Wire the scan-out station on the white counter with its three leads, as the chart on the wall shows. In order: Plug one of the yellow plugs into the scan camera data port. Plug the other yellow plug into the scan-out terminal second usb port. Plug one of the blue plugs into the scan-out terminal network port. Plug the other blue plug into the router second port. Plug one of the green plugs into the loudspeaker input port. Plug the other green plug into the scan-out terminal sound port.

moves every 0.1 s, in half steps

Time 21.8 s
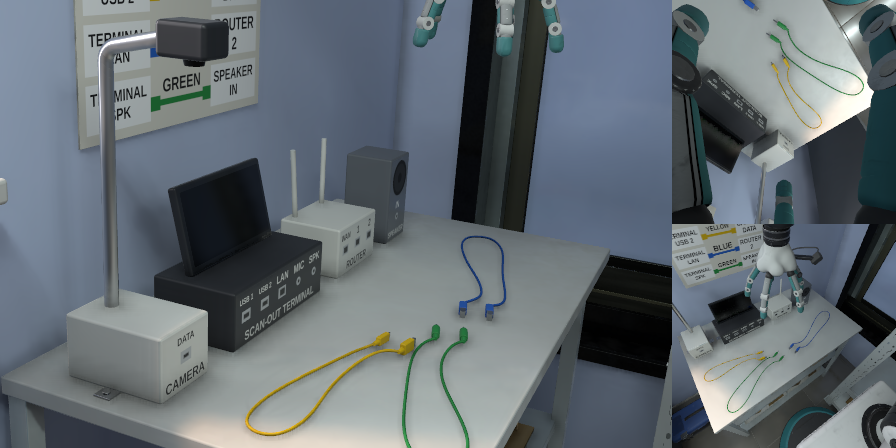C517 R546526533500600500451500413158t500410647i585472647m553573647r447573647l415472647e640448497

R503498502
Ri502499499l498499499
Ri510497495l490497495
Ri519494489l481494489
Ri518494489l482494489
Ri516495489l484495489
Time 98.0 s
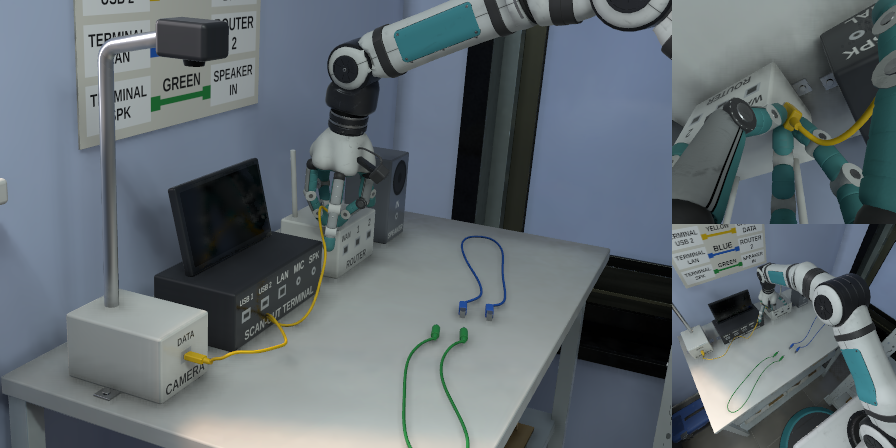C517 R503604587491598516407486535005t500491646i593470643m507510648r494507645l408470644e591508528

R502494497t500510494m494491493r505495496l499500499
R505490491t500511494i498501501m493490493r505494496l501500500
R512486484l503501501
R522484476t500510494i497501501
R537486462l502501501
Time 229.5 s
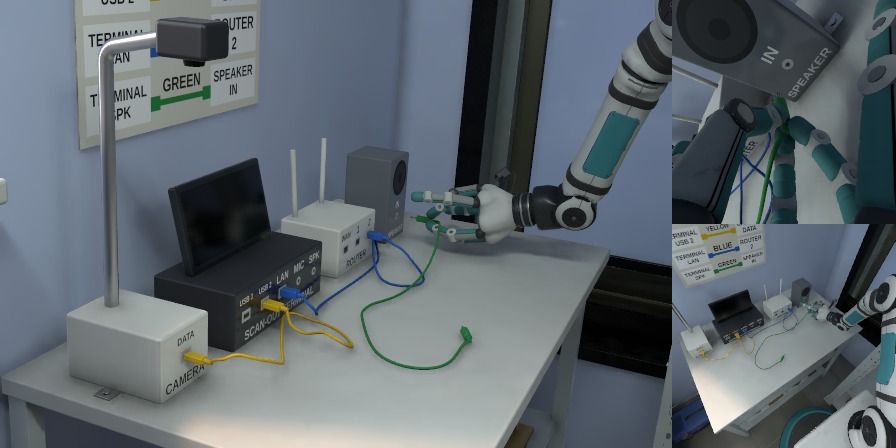C517 R550618635410527535509589456004t500491646i595469643m506508646r494509647l411471645e625513562

R494512541
R491508523m490487490
R493502512
hold
hold
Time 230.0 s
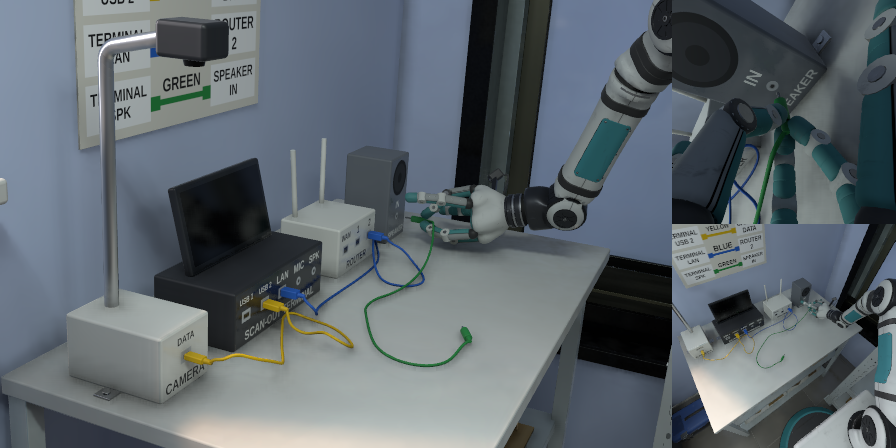C517 R548620640410527536509589456004t500491646i595469643m506508646r494509647l411471645e625518565

R499498497
hold
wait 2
R502496497
R500496496
hold
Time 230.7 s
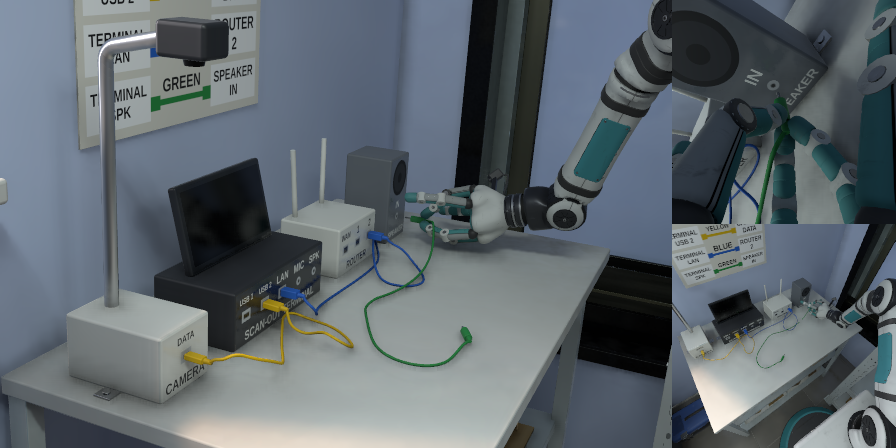C517 R548620640411527536509589456004t500491646i595469643m506508646r494509647l411471645e624518564

hold
hold
R496498500
R490498501
R487498502
R488498500
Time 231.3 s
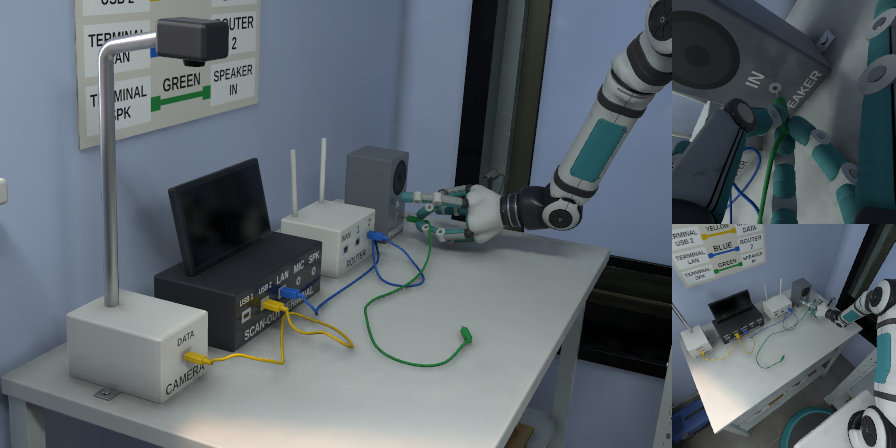C517 R546620640410527536509589456004t500491646i595469643m506508646r494509647l411471645e623519564

R494498499
R498498499
hold
hold
R501496498
R498496499
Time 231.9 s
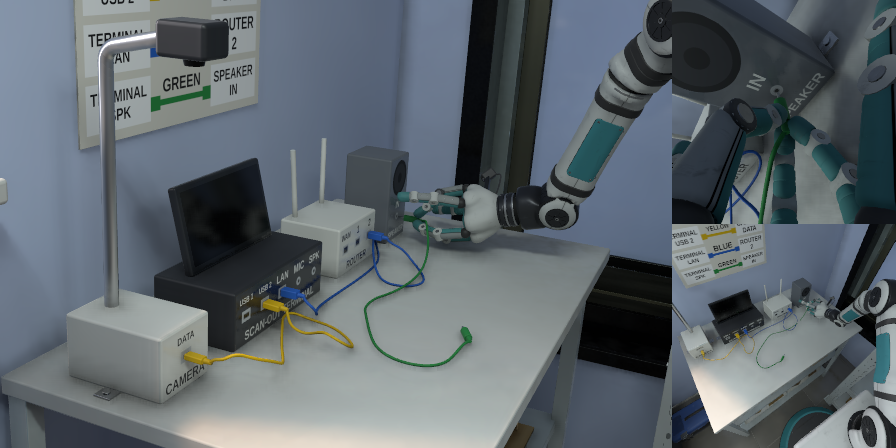C517 R544620641410527536509589456004t500491646i595469643m506508646r494509647l411471645e623519564

R498496499
R497498501
R497496501
R497498501
R499498502
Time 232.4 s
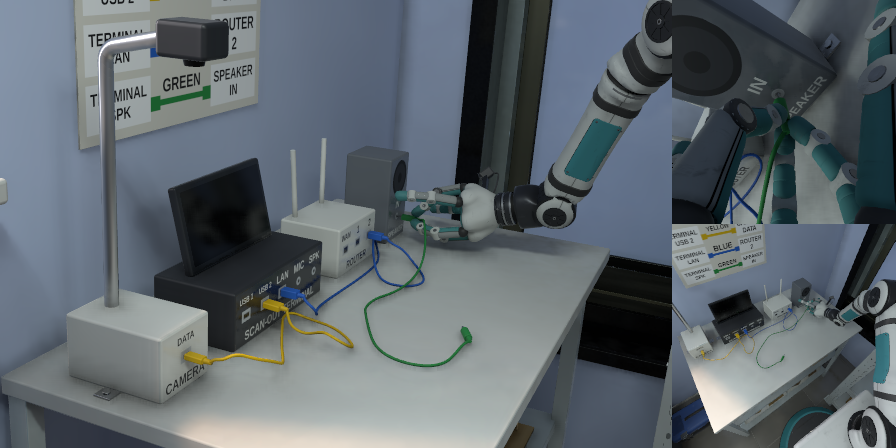C517 R543620641410527536509589456004t500491646i595469643m506508646r494509647l411471645e622520564

R499496502
R497496501
R496496502t500518487m490486489r510485488
R495498501t500520486m488484488r512483487
R493496503t500522484m487483486r513481485
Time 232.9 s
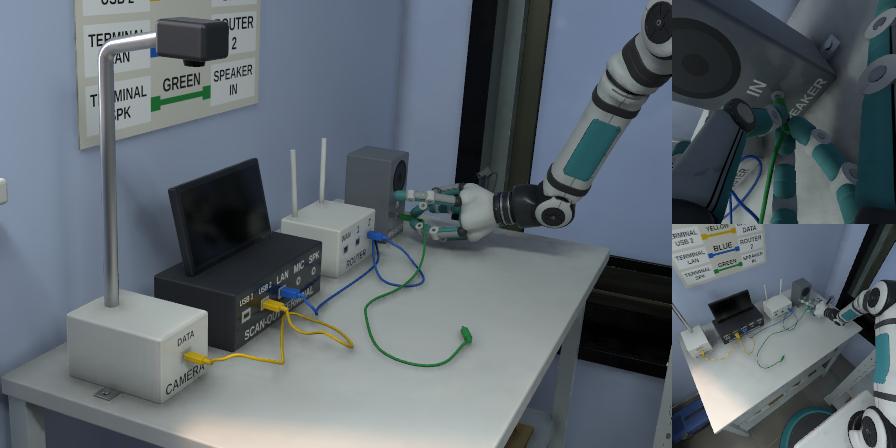C517 R543620642411527536509589456004t500491646i596469643m507508646r495509647l411471645e622520564

Rt500523483m486482485r513480484
hold
R498498499
hold
hold
R496498500t500524482m486481484r514480483
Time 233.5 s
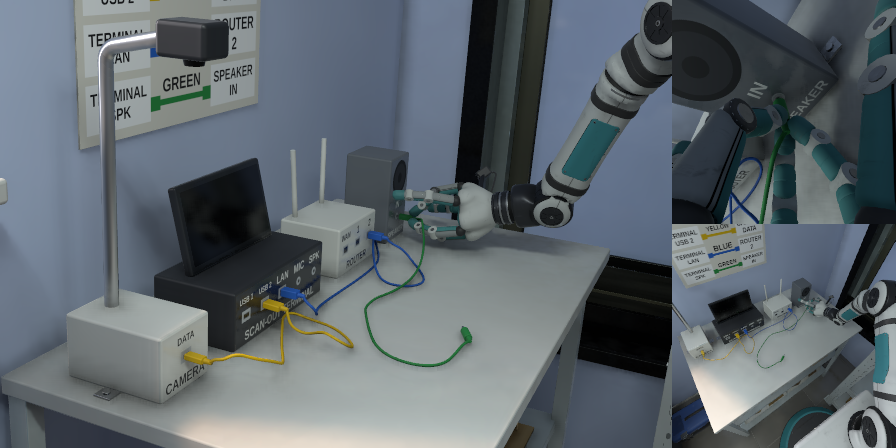C517 R542619642410527536509589456004t500491646i596469643m506508646r494509646l411471645e622520564

R492498502r514479483
R491496504m485481483
R488496504
R488496504
R485496505
